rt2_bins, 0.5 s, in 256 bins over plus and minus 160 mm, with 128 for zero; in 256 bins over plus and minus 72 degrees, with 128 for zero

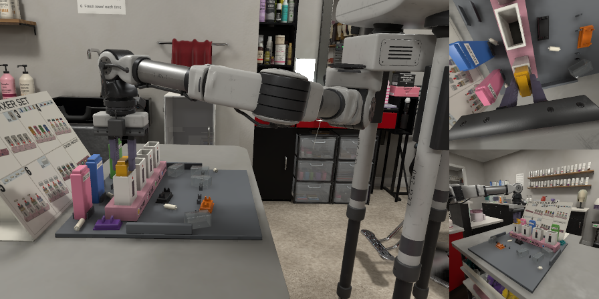R 794 109 131, 0 0 -100, -100 5 0, 25. Base. Camera 589 871 379, -3 -96 -26, -100 3 2

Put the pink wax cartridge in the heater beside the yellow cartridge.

0 128 128 128 128 128 128 170 128 128 128
